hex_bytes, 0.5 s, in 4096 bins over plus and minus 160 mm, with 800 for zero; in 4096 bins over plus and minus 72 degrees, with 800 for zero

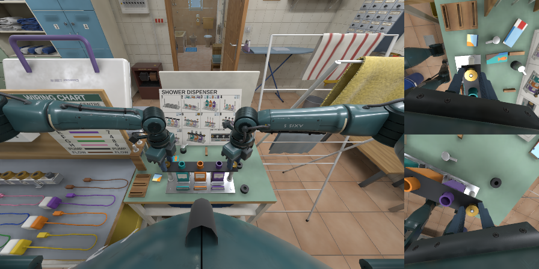R 121 440 300, -1 100 0, 79 1 61, 31. L -136 440 299, 0 100 -1, 30 1 95, 35. Base. Head 0 44. Camera 568, 0 69 72, 100 0 0

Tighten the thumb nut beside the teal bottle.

7F97F57FF7FD802937D8B7F77FE8007F980A936D93800800800800800
